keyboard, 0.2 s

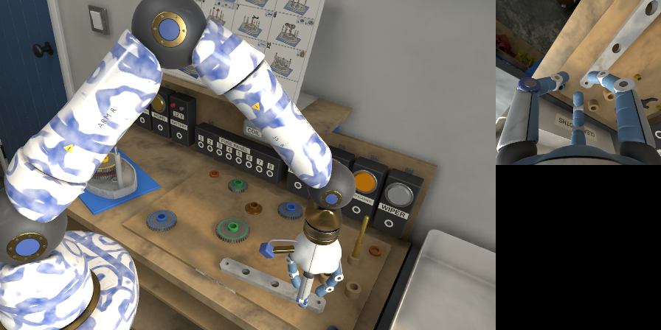R 153 597 484, 0 100 0, 38 0 92, 34, tips 0 -25 146, 22 12 147, -22 13 147. Base. Camera 685, 4 55 84, 100 -7 0

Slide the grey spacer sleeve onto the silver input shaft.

> d30 f8 s26 q2
